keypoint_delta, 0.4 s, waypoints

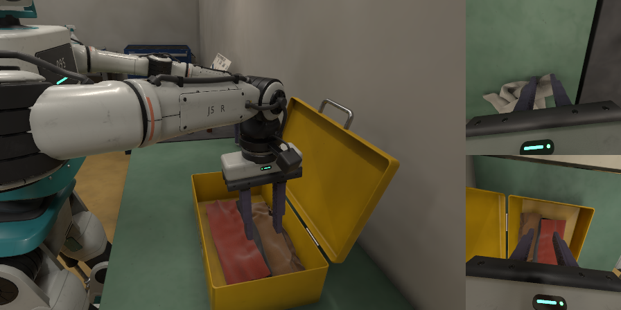R 69 366 397, 10 99 2, -97 10 -23, 47. L 44 492 1063, 6 100 1, -39 1 92, 34. Base. Camera 511, 1 46 89, 100 -3 0

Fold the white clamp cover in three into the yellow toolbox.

R500500500 L500506500500500500500500500 B500500500
